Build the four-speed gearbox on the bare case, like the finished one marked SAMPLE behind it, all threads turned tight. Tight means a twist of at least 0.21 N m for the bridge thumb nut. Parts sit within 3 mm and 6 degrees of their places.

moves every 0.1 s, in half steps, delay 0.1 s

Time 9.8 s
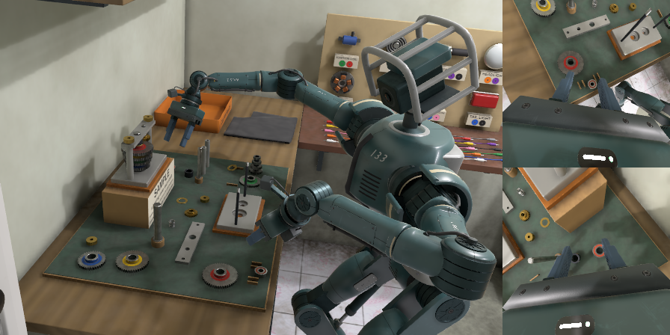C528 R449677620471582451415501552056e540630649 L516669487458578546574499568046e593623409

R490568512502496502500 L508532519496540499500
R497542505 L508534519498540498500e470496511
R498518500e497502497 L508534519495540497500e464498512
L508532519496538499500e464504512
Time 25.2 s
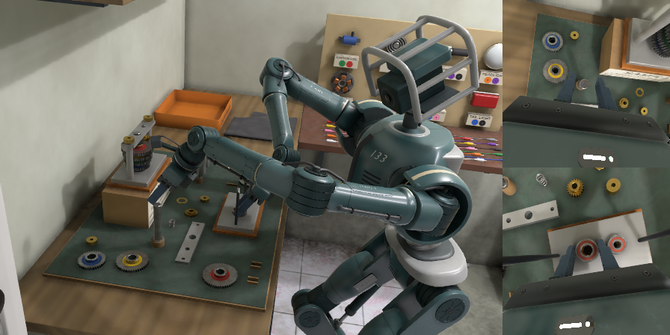C528 R505694555446584508515500599046e527611615 L451667520445583513523500597032e537623463

R498470502 L502548500
R494442510 L500554500
R488420519500500500488 L500556500
R476410538e544460560 L502556502
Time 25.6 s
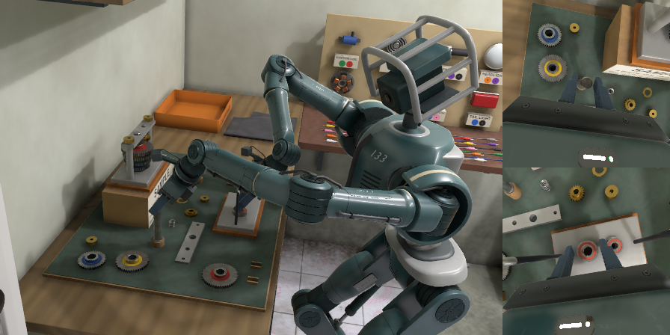C528 R504688555446584508515500599048e529608617 L451677520445583513523500597029e537627462

R463416557500502502500 L502554502
R451432576 L502554500500500498500
R444448588 L500554500
R441460595 L500544500
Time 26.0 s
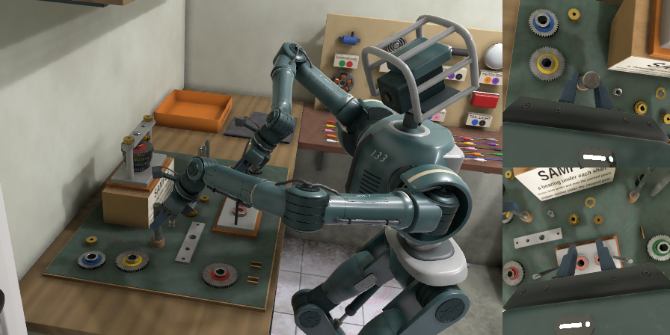C528 R498671566446584508515500599036e539603632 L451688520446583513523500597029e536633462

R441464595502500502500e546520568 L500530500
R441464595e544518558 L500514500e501500504
R441464595502502502500e539520549 L500506500500500500470
R441466595e534522542
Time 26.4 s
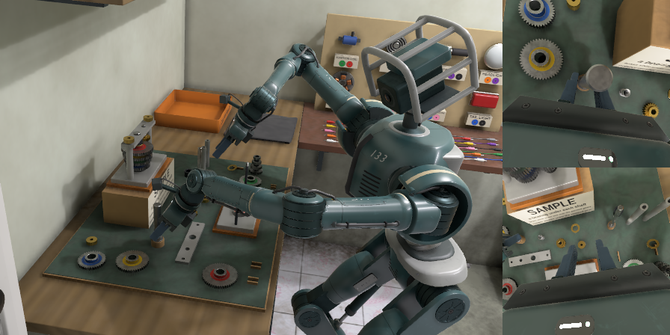C528 R486663585446583508515500599036e548607647 L451695520446583513523500597029e535636463

R443474593e526524535
R452504578500500502500e516526527
R465538557
R480546531
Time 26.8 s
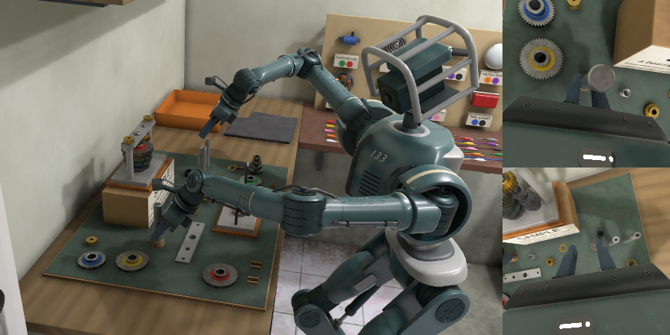C528 R474659604445583508516500599036e554613655 L451695520446583513523500597019e535635463

R492536510 L500496500
R500518500 L500486500
R502508498 L500468500
L500436500
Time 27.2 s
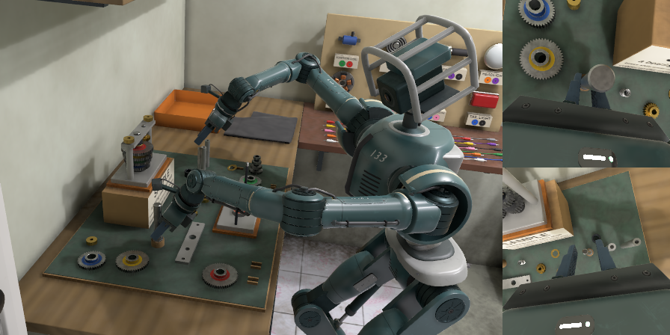C528 R471667608445583508516500599036e554616657 L451695520446583513523500597019e535635463

L502410502
L512392508
L527392519
L550410532500498500500
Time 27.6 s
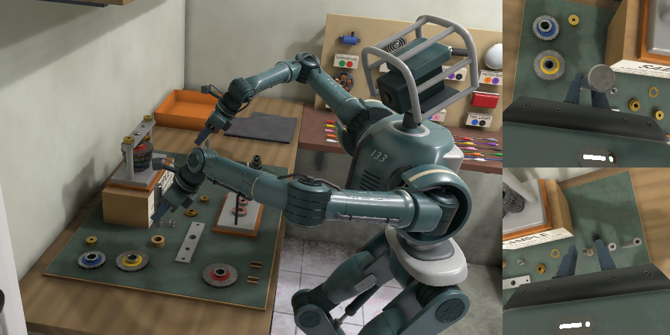C528 R471667608445583509516500599036e554616657 L452678520446583513523500597019e537627462

L572432548500496500500
L588462556500494500500
L593486561e510460510
L596500563500496500500
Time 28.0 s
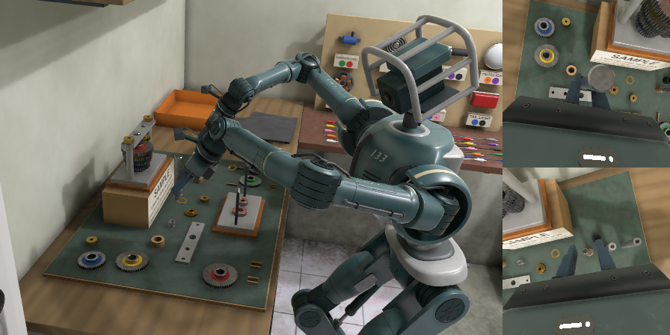C528 R472667608445583509516500599036e554616657 L466664529445583512521500598019e539617462

L596504563500496500500
L598508562500494500500
L597512560
L591530558500496500500
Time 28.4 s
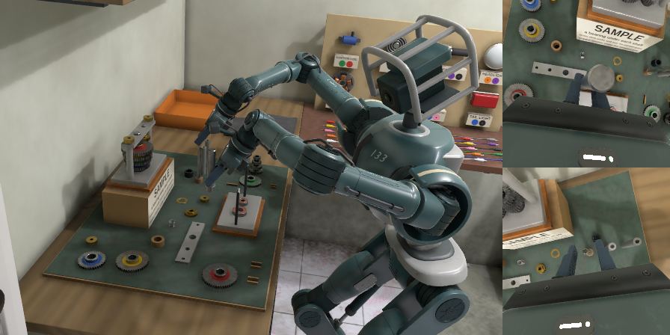C528 R472667608445583509516500599036e554616657 L486664542445583510518500598019e541611466

L581550552
L557572537500498498500e489514543
L535580521
R500500500 L516566509
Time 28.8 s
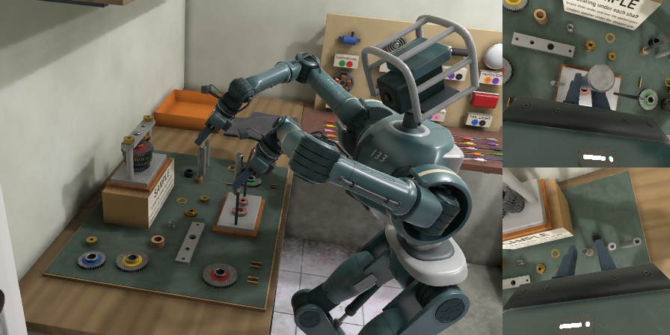C528 R472667608445583509516500599036e554616657 L502674553445583508516500599019e539611475

L507542505
L502520500
hold
hold
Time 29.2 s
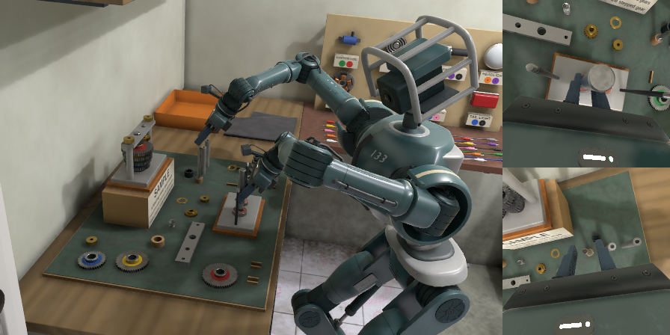C528 R472667608445583509516500599036e554616657 L505685554445583508515500599019e537615478

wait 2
L500500500
L502504500
L502508502
L502508502
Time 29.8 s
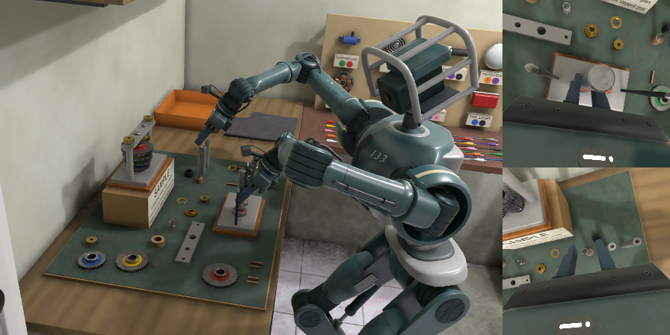C528 R472667608445583509516500599036e554616657 L505685554445583508515500599019e537616478

L500508500
L500510500
L500510500
L502510500
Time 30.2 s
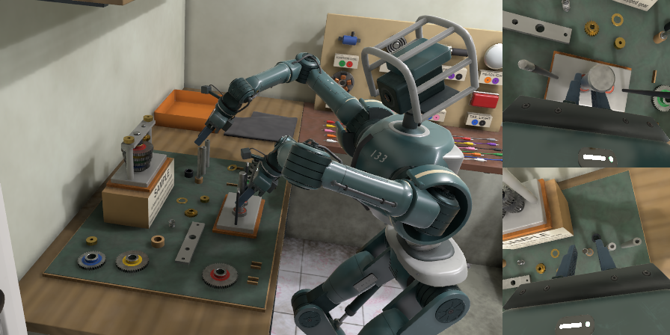C528 R472667608445583509516500599036e554616657 L505687554445583508515500599019e537617478

L502508500
L502508500
L502506500
hold
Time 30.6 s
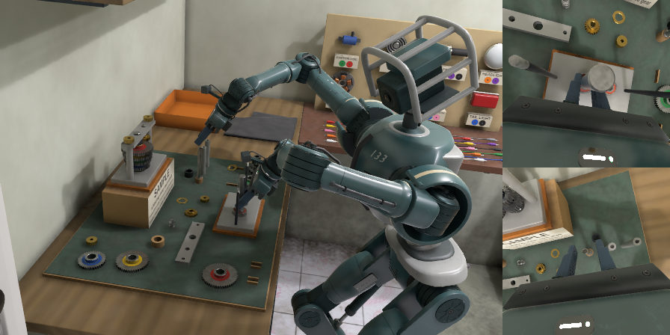C528 R472667608445583509516500599036e554616657 L505690554445583508515500599019e536618479

L502500500
hold
hold
L502504500
L502516500
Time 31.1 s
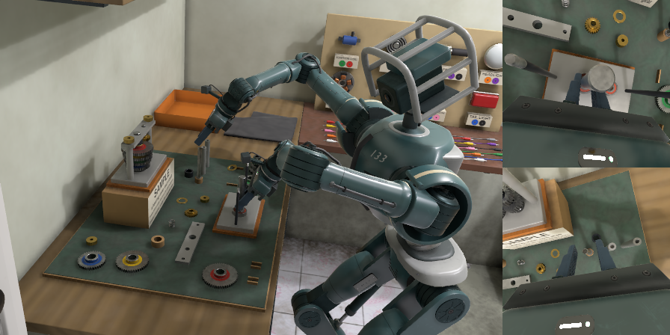C528 R472667608445583509516500599036e554616657 L505690554445583508515500599019e536618479

L502522500
L502526500
L502530500
L502530500
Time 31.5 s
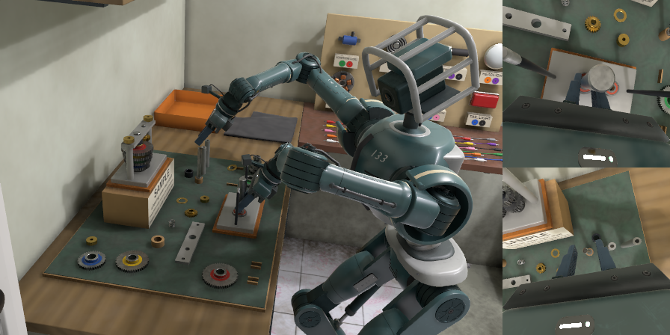C528 R472667608445583509516500599036e554616657 L505692554444582508515500599019e536620479

L502534500
L502536500
L504538499
L504538499
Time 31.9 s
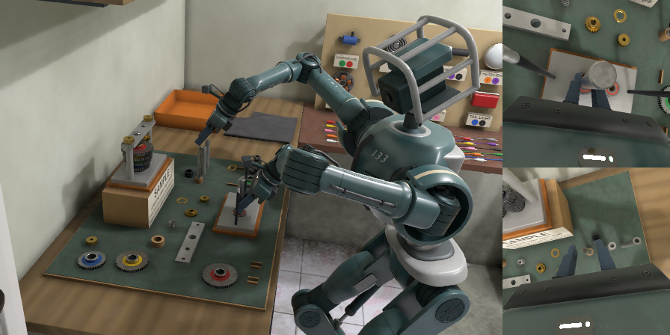C528 R472667608444583509516500599036e554616657 L504692554443582509515500599019e536620479

L504536499
L504538499
L504540499
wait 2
R496514501500500500485 L504520499
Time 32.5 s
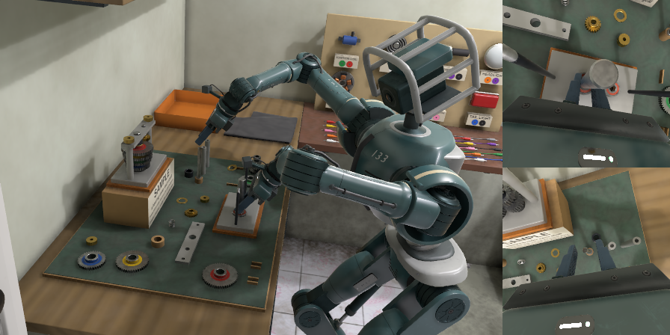C528 R472666608444583509516500599036e554616657 L504693554442581509515500599019e535621479

R496526499 L504504499
R498540498e490524502 L504502499
R500548498 L504502499499500494510
R502554498 L504502499499500496507
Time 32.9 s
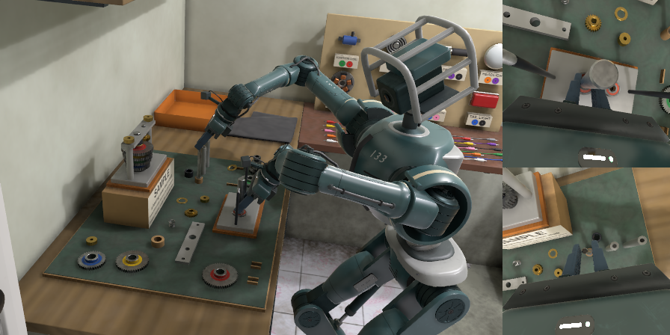C528 R471673608445583509516500599021e553619657 L504693554444583508515500599019e535621479

R502556498 L504500499
R500558498 L506490499
R500556498 L516476499
R499556496 L532452495
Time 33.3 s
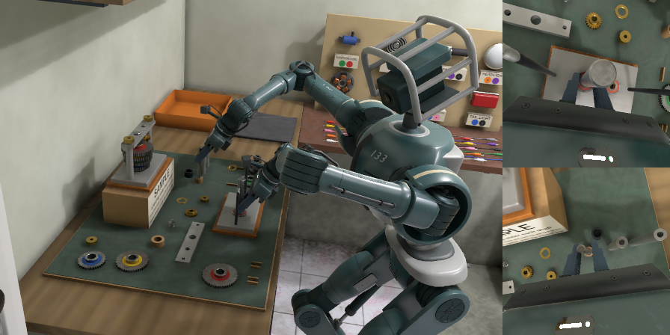C528 R471684607444583509516500599021e551623657 L506692554445583508516500599026e536620479

R499554496e487528497 L543432491
R500544498 L549416483500498500500
R500532500500500500500 L551410472500496500500
R500516500 L543410454500494500500e534444451
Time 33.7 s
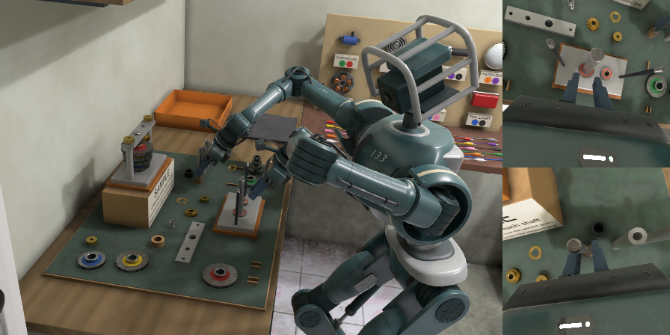C528 R471694607444583509516500599021e549628656 L515677551445583508515500599026e539612475

R500506500500500500479 L531416436500492500500e539450436
L515426419500490500500e542464421
L503438409500488500500e542478413
L492448399500486500500e545490408
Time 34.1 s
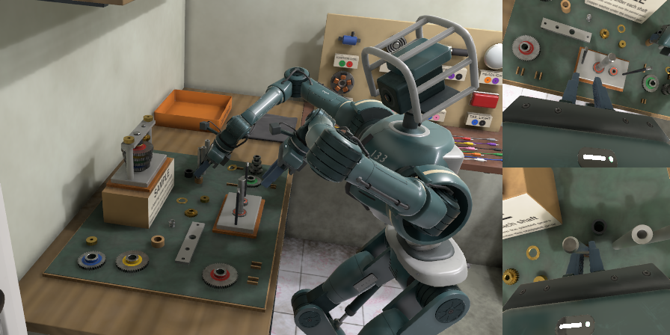C528 R471696607444583509516500599012e548629656 L521660537444583505509500600026e546602463

L485456397500484500500e548500410
L483460397500486500500e550508413
R500498500 L483460395498486500500e556510418
R500488500 L483460395498486498500e557512426
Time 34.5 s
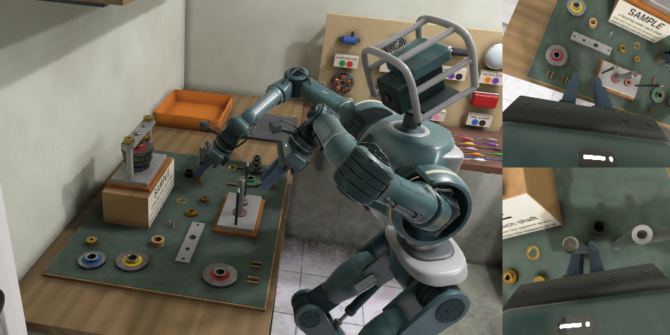C528 R471696607444583509516500599011e548629656 L518650515444583500499499600026e556602443

R500470500 L484468399500484498500e553518433
R502442498 L487498415500486500500e541526444
R507420492 L492532434498490500500e525532458
R517408482 L494544464e511526475
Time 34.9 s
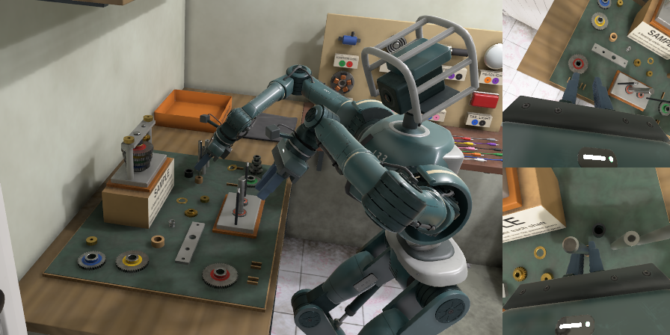C528 R471687606444583509516500599011e549627657 L515647496445583494489500599026e567606429

R528404467 L497536486
R544414449 L500520500
R556430437 L500508502
R564448427e486458472
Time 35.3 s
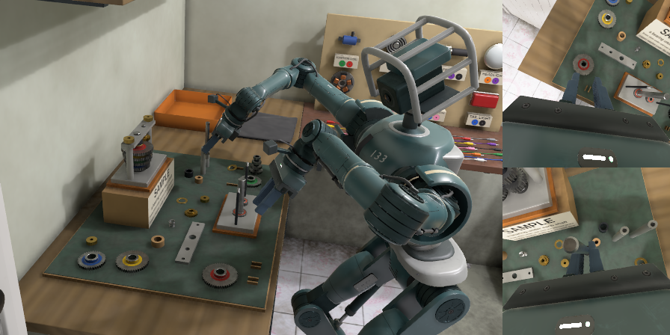C528 R479669598444583509516500599011e551620656 L514653493445583493488500599026e568610426

R567460424e482456465
R571466423e481456461
R573472422e480458455
R571490423e474460448
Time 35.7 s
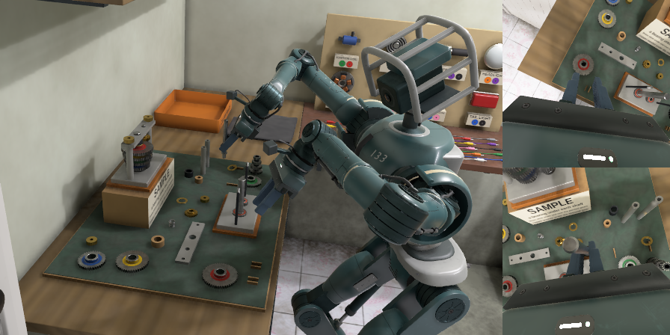C528 R493661583444583509516500599011e548612649 L514654493445583493488501599026e568609426

R568518426e467470444
R553556443e462490449
R536586461e458514460
R517596482498500498500e463530471
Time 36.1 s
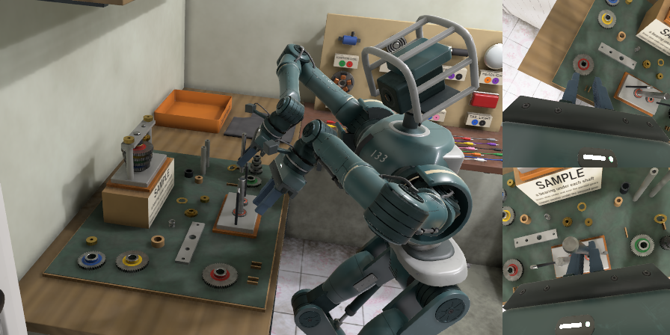C528 R505667569444582510516499599011e541606638 L514653493445583493488501599026e568609426

R507590494e469536480
R502566500
R502542500
R500518500
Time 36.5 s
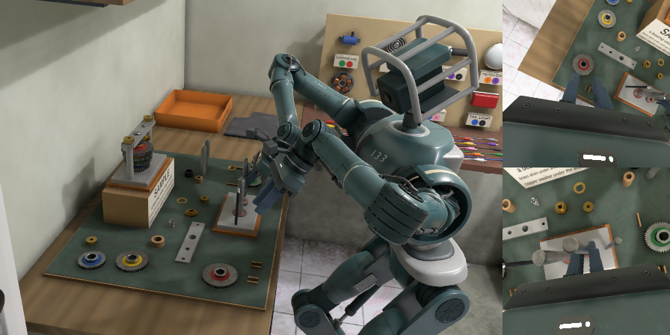C528 R507683568445583509516500599011e534612633 L514653493445583493488501599026e568609426

hold
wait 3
R500502500
R500506498
R502510498
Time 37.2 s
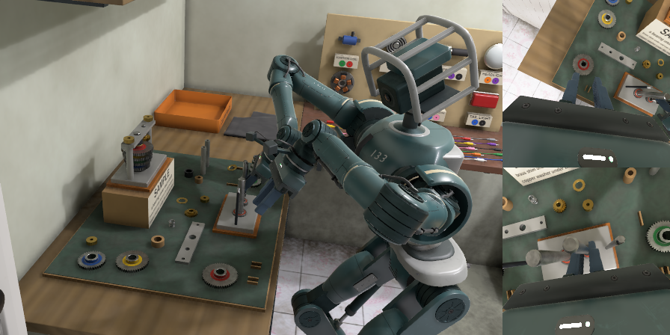C528 R507685568445583509516500599011e534614633 L514653493445583493488500599026e568609426

R500510500
R500510500
R500510500
R500512500
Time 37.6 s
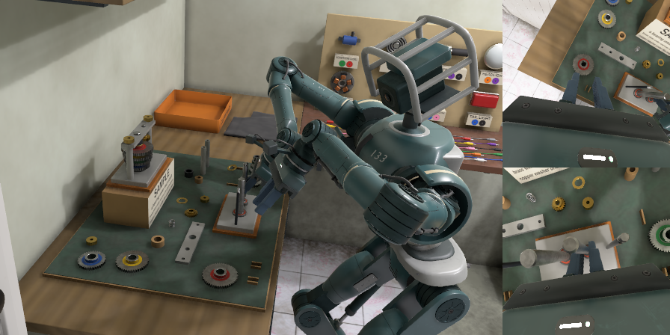C528 R507687568445583509516500599011e533615632 L514653493445583493488501599026e568609426

R500514502
R500514500
R500510500
R500506500
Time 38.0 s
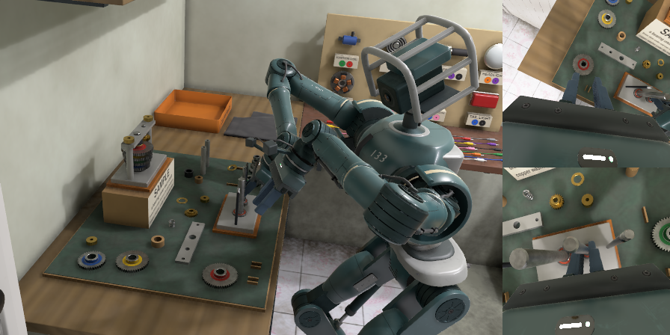C528 R507690568445583509516500599011e532616632 L514654493445583493488501599026e568609426

hold
R500500500
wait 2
R500506500
R500516500
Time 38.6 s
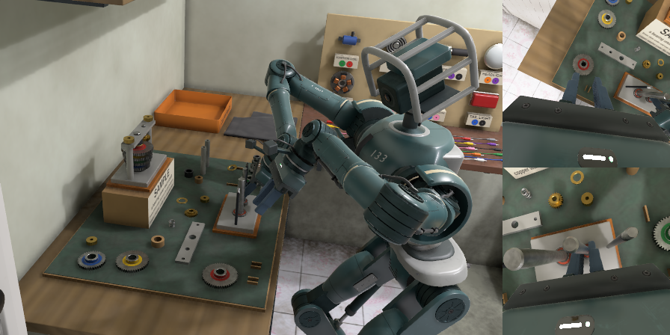C528 R507691568445583509516500599011e532617632 L514653493445583493488501599026e568609426

R500524500
R500528500
R500532500
R500532500
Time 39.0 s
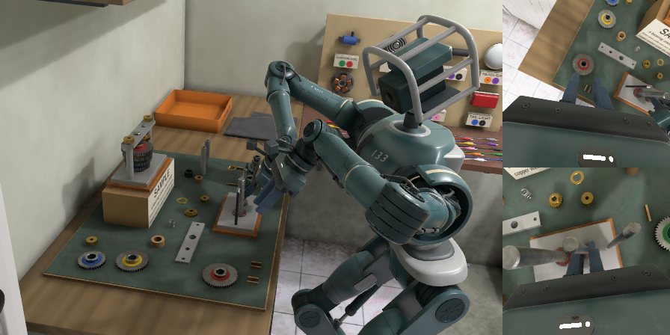C528 R507692568443582510516500599011e531618631 L515653493445583493488500599026e568609426

R500536502
R500538502
hold
R502530500
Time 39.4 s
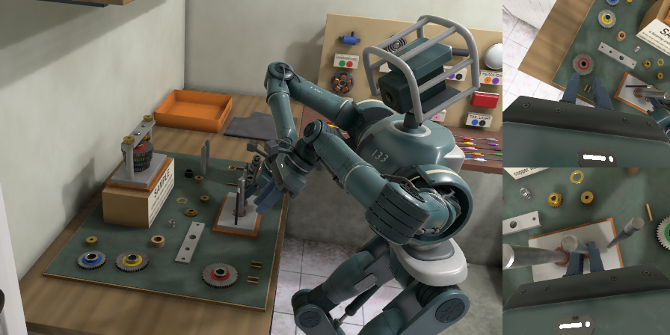C528 R507693568442581509516500599012e530619631 L515653493445583493488500599026e568609426

R502534500
R502536500
R502538500
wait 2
R502518500
R502504500
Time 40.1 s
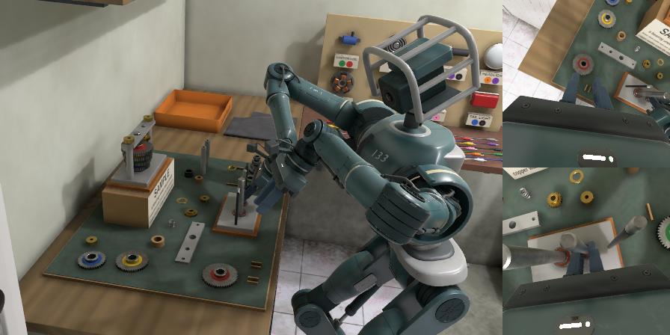C528 R507693568442581510517500599011e530620631 L515653493445583493488500599026e568609426

R502500500
R502500500499498496510
R502500500500500498507
hold
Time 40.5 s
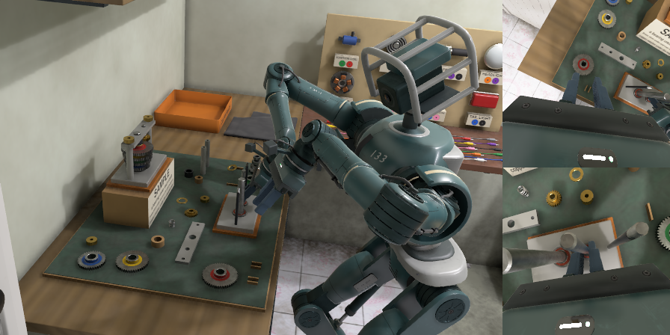C528 R507693568445583509516500599014e531619632 L514653493445583493488500599026e568610426

R500500500500500500500
R502498500
R508490498
R516476497
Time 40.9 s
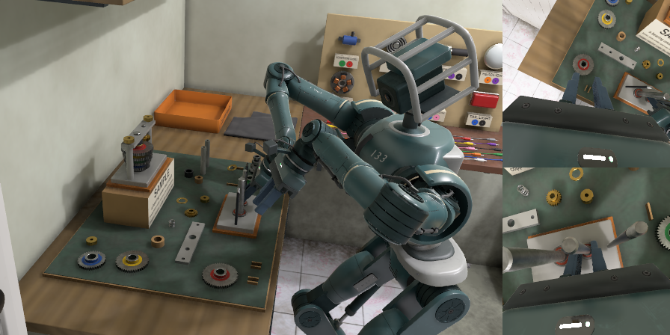C528 R507693568445583509516500599018e531619632 L514653493445583493488501599026e568609426

R530454495
R542434495e518456498
R549418491e522444499
R547408490500496500500e529444504
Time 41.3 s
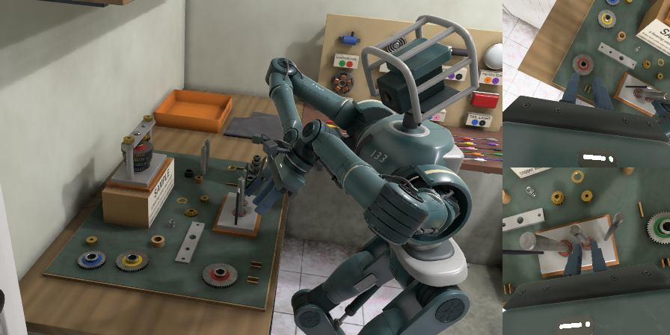C528 R513684567445583509516500599018e533614632 L514653493445583493488501599026e568609426

R530400489500490500500e538448514
R510398490500486500500
R475408489500478500500
R447422491502474500500
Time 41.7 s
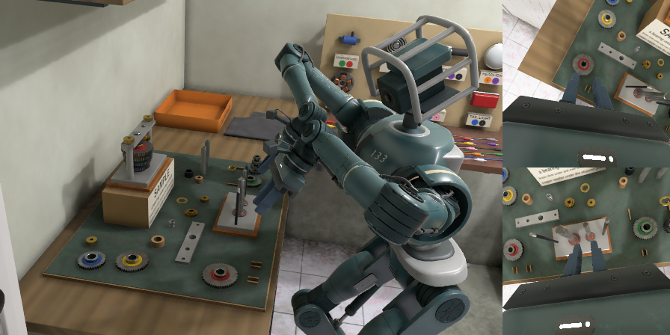C528 R519664565444583505510500600018e540603634 L514653493445583493488501599026e568609426

R433444494502472500500
R439466493500474500500
R460496496500484500500
R485516499
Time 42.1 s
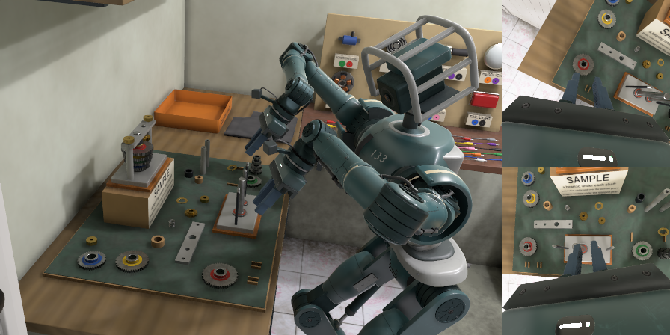C528 R508651563445583495491500600018e543605640 L514653493445583493488500599026e568609426

R498518500
hold
hold
hold
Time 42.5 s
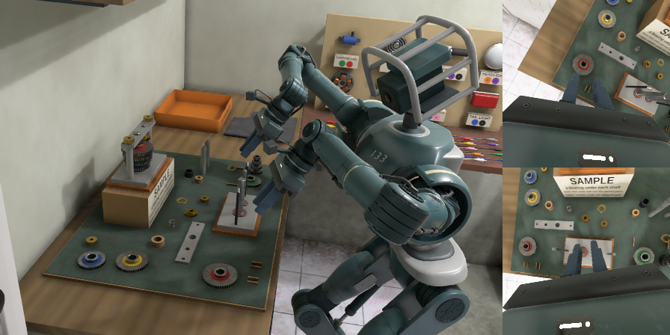C528 R506653563445583494488500599018e543607641 L514653493445583493488500599026e568609426

B500501498
B500502491
B499504482
B498507471
B498509462
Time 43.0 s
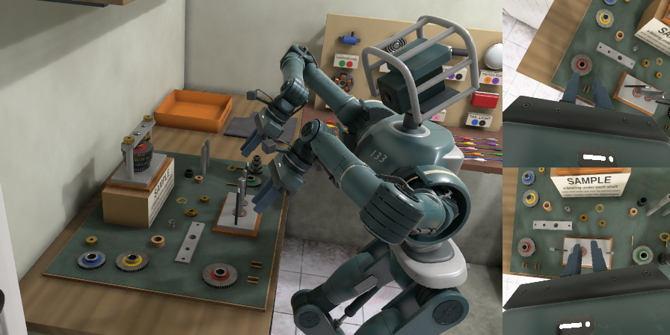C528 R507654565444583495491500600018e545607642 L513653495445583494490500600026e565609426

B498511452
B498513444
B498515437
B497517431
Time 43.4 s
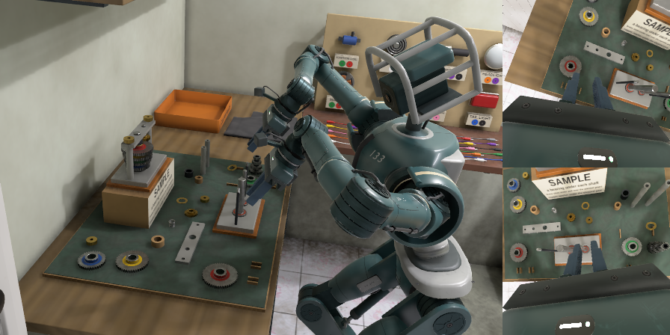C528 R512654575444583502504500600018e560607646 L509653505444583502504501600026e552609430

B497518426
B497518422
B497519419
B497520416
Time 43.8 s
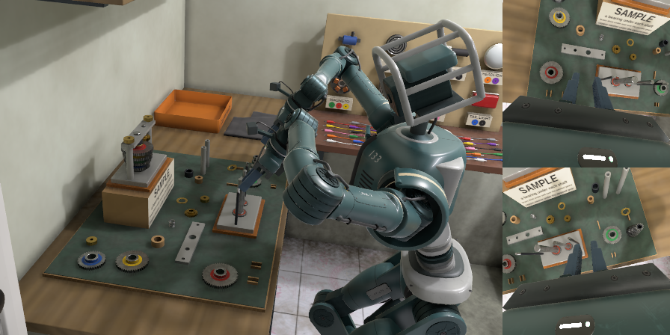C528 R523653589446583514525500597018e586607648 L506653521446583513525501597026e532609438

B497520416
B498520417
B498519419
B497518422
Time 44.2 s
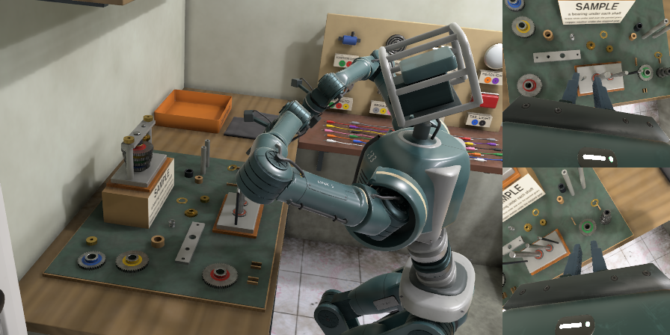C528 R539654601451583527548500588018e614607644 L506653540451583526547501588026e511609454

L500500500502500500500 B497517427
B497516432
B498515438
B498513447
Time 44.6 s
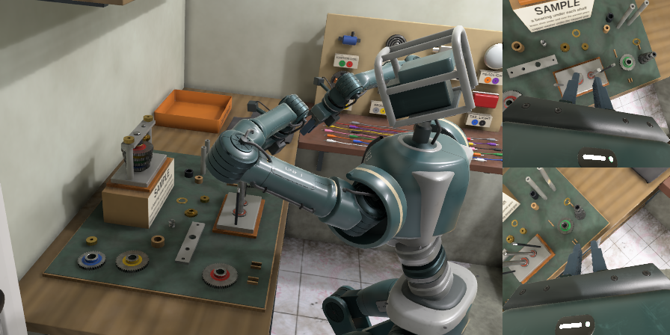C528 R556654609458583537565500576018e638607635 L510653556458583537565500576026e496610471

B498511454
B498508463
B499506473
L500500500 B499504484
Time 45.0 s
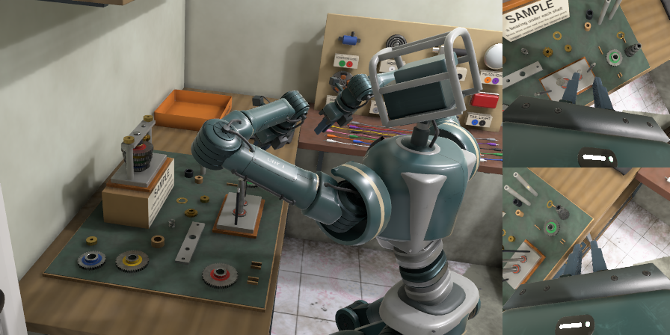C528 R567654612463583542575500566018e652607626 L514653566463583542575500566026e489610483

B500502493
hold
hold
hold
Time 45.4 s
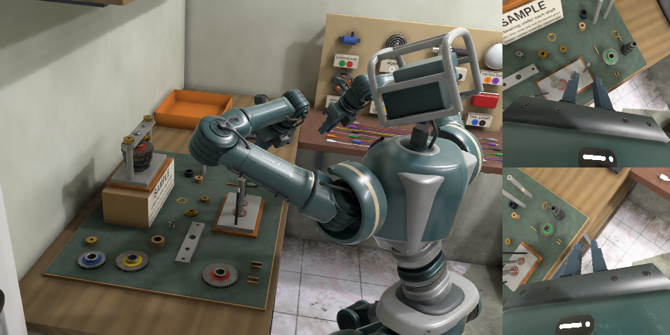C528 R570654613465583543577500563018e655607624 L515653568465583543577500564026e487610486

hold
L500488500
L495478505500500500510
L481480525498498498500
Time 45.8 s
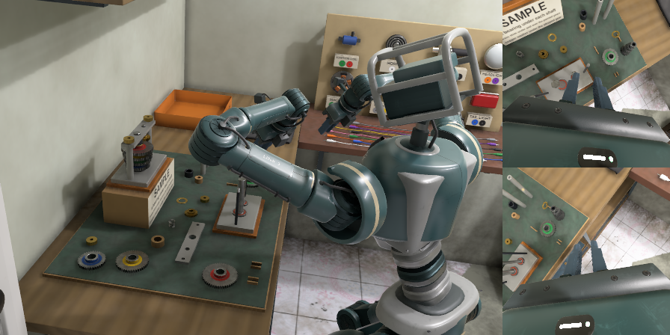C528 R570654613465583543577500564018e655607624 L515652568465583543577500564026e488609486

L464492549495494497500
L448510569495492497500
L439524577497492497500
L436530580497492497500e504514554
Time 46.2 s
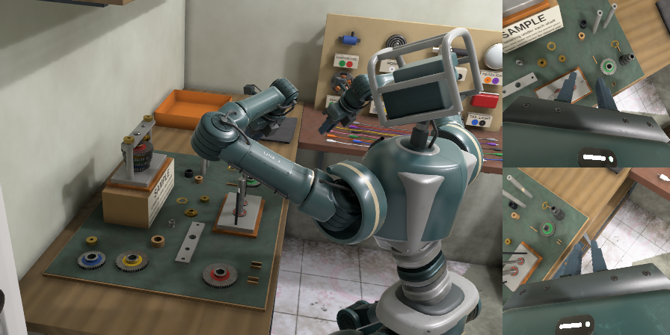C528 R570654613465583543577500563018e655607624 L507651579465585539574500567036e488610492

L436530580495490497500e509512559
L436530582495490497500e512514563
L436532582497492497500
L436530582497492497500
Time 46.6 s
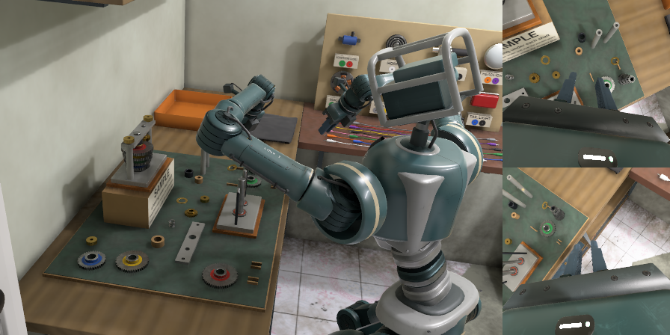C528 R570654613465583543577500563018e655607624 L494658596465588534570500572036e490613504

L436530580497490497500
L436530582497490497500
L438530579497492497500
L446536569497492497500
